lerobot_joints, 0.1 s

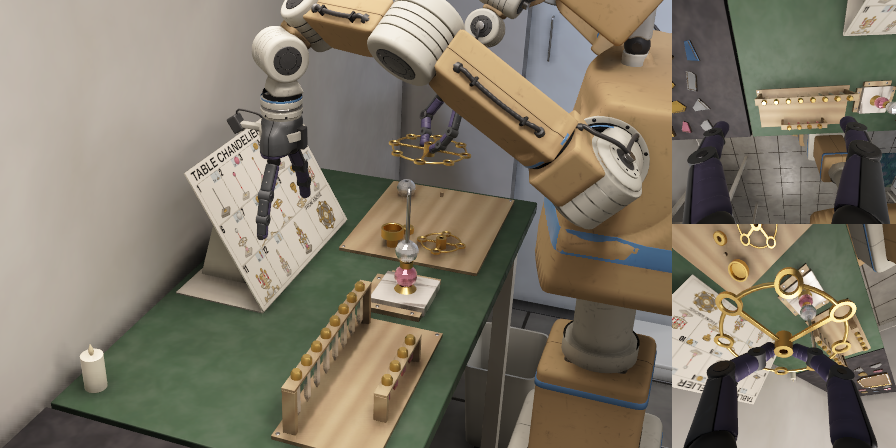R joints 117 49 -98 131 -66 5 38, 376 -189 277, 30 33 -89, -75 67 -1, 15, tips 0 -17 145, 0 15 145. L joints 133 16 -136 73 -74 48 -133, 461 277 334, 0 0 -100, 0 -100 0, 126, tips 0 75 146, 0 -74 147. Torso joints 598. Base. Camera -74 1383 934, 34 -82 -45, -93 -38 0
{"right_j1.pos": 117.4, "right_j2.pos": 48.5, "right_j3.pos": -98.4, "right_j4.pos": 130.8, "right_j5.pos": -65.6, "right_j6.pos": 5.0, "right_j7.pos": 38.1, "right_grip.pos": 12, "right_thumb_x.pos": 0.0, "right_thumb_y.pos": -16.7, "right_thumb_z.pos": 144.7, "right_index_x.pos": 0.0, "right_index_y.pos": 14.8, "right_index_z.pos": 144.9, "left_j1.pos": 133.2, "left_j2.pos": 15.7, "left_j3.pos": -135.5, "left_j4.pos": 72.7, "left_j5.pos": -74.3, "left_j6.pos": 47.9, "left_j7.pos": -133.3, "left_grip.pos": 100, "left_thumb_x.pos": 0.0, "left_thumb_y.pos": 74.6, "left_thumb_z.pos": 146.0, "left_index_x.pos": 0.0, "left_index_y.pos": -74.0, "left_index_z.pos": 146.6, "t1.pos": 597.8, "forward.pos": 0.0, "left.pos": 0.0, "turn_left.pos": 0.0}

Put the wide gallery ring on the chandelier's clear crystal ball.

{"right_j1.pos": 116.8, "right_j2.pos": 37.4, "right_j3.pos": -98.6, "right_j4.pos": 128.9, "right_j5.pos": -63.8, "right_j6.pos": 1.3, "right_j7.pos": 48.2, "right_grip.pos": 0, "right_thumb_x.pos": 0.0, "right_thumb_y.pos": 2.5, "right_thumb_z.pos": 135.8, "right_index_x.pos": 0.0, "right_index_y.pos": -14.6, "right_index_z.pos": 129.7, "left_j1.pos": 133.1, "left_j2.pos": 15.9, "left_j3.pos": -135.4, "left_j4.pos": 72.8, "left_j5.pos": -74.2, "left_j6.pos": 47.7, "left_j7.pos": -133.1, "left_grip.pos": 100, "left_thumb_x.pos": 0.0, "left_thumb_y.pos": 74.6, "left_thumb_z.pos": 146.0, "left_index_x.pos": 0.0, "left_index_y.pos": -74.0, "left_index_z.pos": 146.6, "t1.pos": 598.7, "forward.pos": 0.0, "left.pos": 0.1, "turn_left.pos": 0.0}
